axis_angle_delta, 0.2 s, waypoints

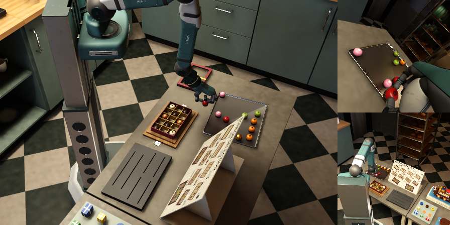R 498 -86 81, 0 0 -100, 97 -23 0, 12, tips 18 28 106, 17 65 108, 6 44 67. Base. Camera 228 -1265 1231, 6 70 -71, 100 -6 2

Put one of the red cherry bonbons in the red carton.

position: -5.0 -2.0 0.1; rotation: 0.00 -0.01 -1.00 4.3; gripper: 0.9; thumb: 0.0 0.1 -0.1; index: 0.0 -0.3 -0.1; middle: 0.0 0.0 0.0
base: 0.0 0.0 0.0
